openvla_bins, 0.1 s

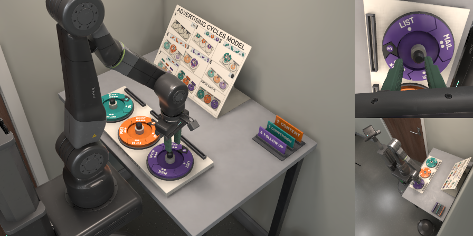R -15 85 1279, 0 73 69, -63 53 -56, 34. Base. Camera 1040, 0 -73 -68

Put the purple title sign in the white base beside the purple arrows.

147 124 131 128 130 130 59 128 128 128
